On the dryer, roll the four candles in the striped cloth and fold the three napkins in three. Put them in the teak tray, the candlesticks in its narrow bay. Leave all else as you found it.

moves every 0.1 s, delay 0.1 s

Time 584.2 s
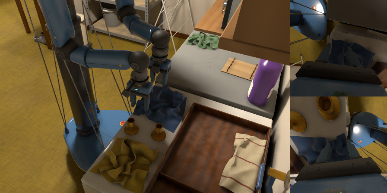C542 R494681434500600500408500540050e420629465 L515681475500600500589500454050e476627544

R500502501500493500500 L501503499
R500504501500489500500 L502505498
R501505501500486500500 L503506498
R500505501500486500492 L503506498500500500493
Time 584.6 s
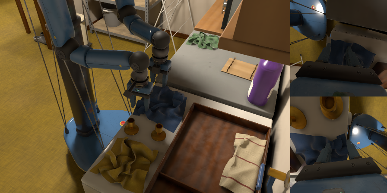C542 R494682434500600500405500531045e420629465 L515683474500600500589500454042e476627544

R500504501500487500493 L503505498
R500502501500490500500 L502504498
R500501501500494500500 L501502499
R500501501500497500500
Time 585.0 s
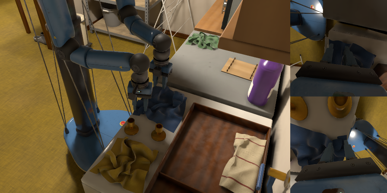C542 R494684434500600500401500512035e420629465 L517685473500600500589500454035e477626543

hold
R500500500
L500500500
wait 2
R500501500 L500502500
R500504500 L500504500
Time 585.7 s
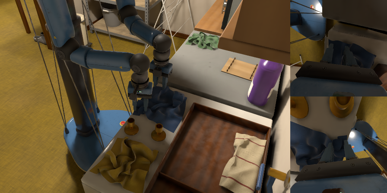C542 R494684435500600500400500509035e420629465 L517685473500600500589500454035e477626543

R500507500 L500505500
R500509500 L500507500
R500509500 L500507500
R500508500 L500507500
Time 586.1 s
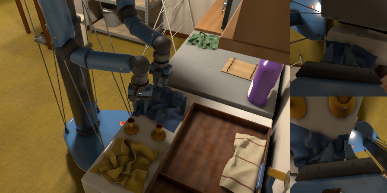C542 R494687434500600500400500509035e420629465 L517688473500600500589500454035e477626543

R500506500 L500505500
R500504500 L500503500
hold
hold
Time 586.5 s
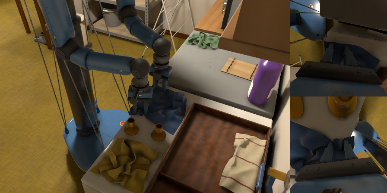C542 R494690435500600500400500509035e420629465 L517690473500600500589500454035e477626542

hold
L500500500
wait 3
R499502500500500500533 L500500500500500500533
hold
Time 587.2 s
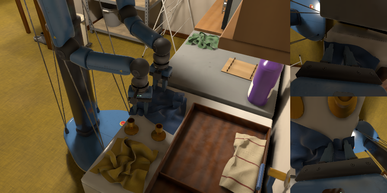C542 R494690435500600500400500509035e420629465 L517690473500600500589500454035e477626542

R499502500500500501500
hold
R500502500
hold
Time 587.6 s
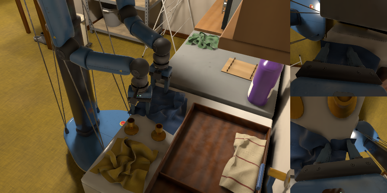C542 R494690434500600500400500509059e420629465 L517690473500600500589500454065e477626543

hold
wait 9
R497502500 L498501501
R494502500 L496502503
R493502501 L495502504
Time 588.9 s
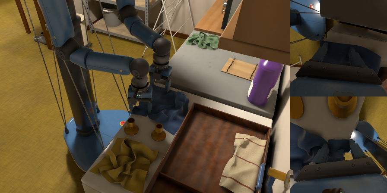C542 R494690434501600500400501509068e420629465 L516690473500600500589500454068e477626543

R493501501 L495501504
R495498500 L496498503
R497494500 L498494501
R499491500499503498500 L500490500499500498500
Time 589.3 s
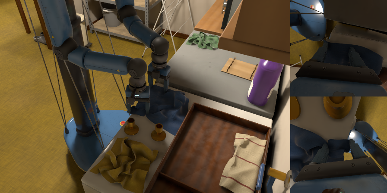C542 R491689435500600500400500509068e418629466 L515689475500600500589500454068e476627545

R500490500498505495500 L500490500498500496500
R498491501497507494500 L497491501497500494500
R497491501497508493500 L496491502496500493500
R496492500498507493500 L496493503496500493500
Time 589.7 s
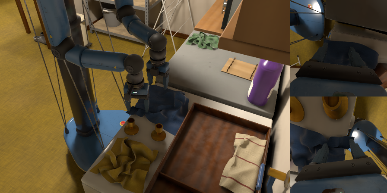C542 R491685435506600497401506516068e414629468 L514685475506600497589494454068e474627547

R497494500498506494500 L496494502497500494500
R498496500498505496500 L497496501498500496500
R498497500499503497500 L498498501499500498500
hold
